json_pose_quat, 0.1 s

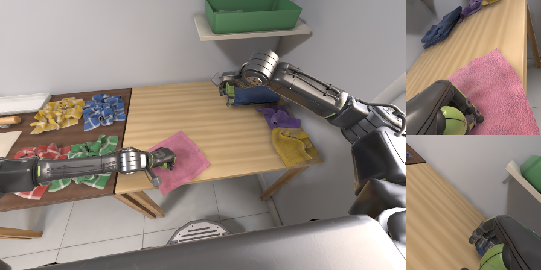R 536 -159 1036, 8 2 -100, 98 17 8, 40, tips 15 19 124, 21 74 125, 4 75 125, -13 74 121, -27 77 110. L 399 90 795, 0 -2 -100, -65 76 -2, 0, tips 13 -54 120, 22 -47 124, 3 -46 124, -13 -47 122, -27 -49 110. Base. Head -8 54. Camera 94 -10 1432, 58 -8 -81, -14 -99 0
{"right": {"position": [0.536, -0.159, 1.036], "rotation": [0.026, 0.644, 0.764, 0.033], "gripper": 0.040, "thumb": [0.015, 0.019, 0.124], "index": [0.021, 0.074, 0.125], "middle": [0.004, 0.075, 0.125], "ring": [-0.013, 0.074, 0.121], "little": [-0.027, 0.077, 0.110]}, "left": {"position": [0.399, 0.090, 0.795], "rotation": [0.001, 0.343, -0.939, 0.011], "gripper": 0.000, "thumb": [0.013, -0.054, 0.120], "index": [0.022, -0.047, 0.124], "middle": [0.003, -0.046, 0.124], "ring": [-0.013, -0.047, 0.122], "little": [-0.027, -0.049, 0.110]}, "base": [0.000, 0.000, 0.000], "head": [-0.140, 0.943]}

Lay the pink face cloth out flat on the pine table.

{"right": {"position": [0.536, -0.159, 1.035], "rotation": [0.025, 0.644, 0.764, 0.033], "little": [-0.028, 0.076, 0.109]}, "left": {"position": [0.415, 0.089, 0.792], "rotation": [0.001, 0.311, -0.951, 0.008], "thumb": [0.018, -0.071, 0.111], "index": [0.020, -0.032, 0.118], "middle": [0.005, -0.041, 0.121], "little": [-0.027, -0.048, 0.110]}}
